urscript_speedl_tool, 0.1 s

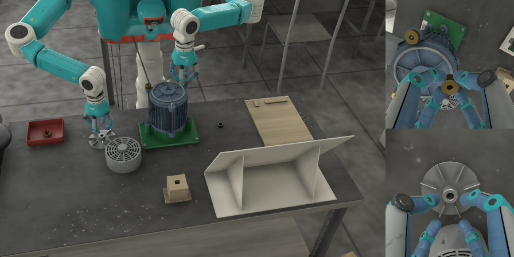R -304 1048 1112, 0 100 0, 98 0 -17, 38, tips 0 -25 123, 26 0 123, 0 26 123, -25 0 123. L -1 837 1129, 0 100 0, 98 0 -18, 18, tips 0 16 123, 15 0 123, 0 -15 123, -16 0 123. Base. Camera 1118, 2 69 73, 100 -4 0

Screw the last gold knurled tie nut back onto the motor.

speedl(in_tool([-0.001, -0.001, 0.006, 0.00, 0.00, 0.00]), a=5) # right
rq_move(179) # right
set_thumb([0.000, 0.000, 0.000]) # right
set_index([0.000, 0.000, 0.000]) # right
set_middle([0.000, 0.000, 0.000]) # right
set_ring([0.000, 0.000, 0.000]) # right
speedl(in_tool([-0.156, -0.104, 0.039, 0.03, 0.01, -0.79]), a=5) # left
rq_move(249) # left
set_thumb([0.000, 0.000, 0.000]) # left
set_index([0.000, 0.000, 0.000]) # left
set_middle([0.000, 0.000, 0.000]) # left
set_ring([0.000, 0.000, 0.000]) # left
set_base([0.000, 0.000, 0.00])
